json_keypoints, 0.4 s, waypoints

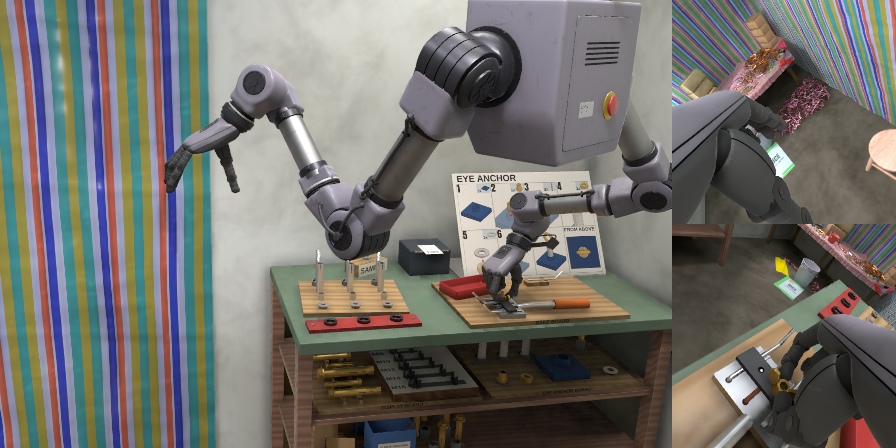R 233 -340 34, -8 1 -100, 28 96 -1, 3, tips 17 33 107, 22 58 108, 5 44 63, -12 42 56, -28 40 52. L 507 352 382, 5 0 -100, -68 -73 -4, 96, tips 15 12 123, 26 -105 124, 5 -106 125, -16 -106 122, -40 -102 103. Base. Camera -596 1169 704, 65 -70 -28, -73 -69 3
{"right": {"points": [242.7, -341.3, 153.9, 229.6, -350.7, 34.4, 236.1, -328.7, 34.2], "thumb": [16.6, 33.3, 106.8], "index": [21.9, 58.1, 107.9], "middle": [5.0, 44.3, 62.6], "ring": [-11.7, 42.3, 56.0], "little": [-27.6, 39.6, 51.5]}, "left": {"points": [500.8, 351.7, 502.1, 467.7, 309.4, 380.1, 546.3, 394.5, 384.3], "thumb": [15.0, 12.0, 123.1], "index": [25.9, -105.4, 124.4], "middle": [5.0, -106.2, 125.3], "ring": [-16.1, -106.3, 121.7], "little": [-39.7, -102.0, 103.2]}, "base": [0.0, 0.0, 0.000]}

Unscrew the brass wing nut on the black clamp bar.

{"right": {"points": [238.8, -328.0, 149.8, 235.5, -342.6, 30.3, 224.8, -325.2, 30.2], "thumb": [18.4, 56.8, 94.9], "index": [20.0, 36.6, 94.1], "middle": [5.0, 44.3, 62.4], "ring": [-11.5, 41.5, 56.5], "little": [-27.2, 38.9, 52.1]}, "left": {"points": [500.4, 352.9, 503.1, 467.2, 310.5, 381.2, 545.9, 395.7, 385.4]}, "base": [-0.1, -0.1, 0.000]}
